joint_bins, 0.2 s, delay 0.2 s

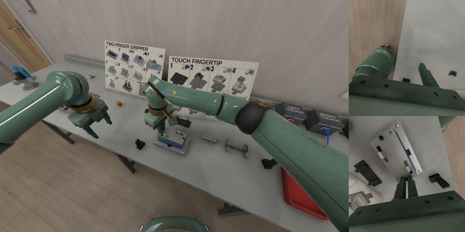R joints 83 1 -80 80 -149 118 164, 479 59 74, 0 1 -100, -79 61 1, 7. L joints 62 55 -48 112 123 -134 -16, 463 301 102, 0 0 -100, 92 -38 0, 66. Torso joints 271. Base. Head 0 48. Camera 173 1 504, 67 0 -75, 0 -100 0

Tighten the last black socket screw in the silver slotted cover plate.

138 130 115 130 149 113 53 51 127 128 129 128 128 128 127 154 128 128 128 128 128 128
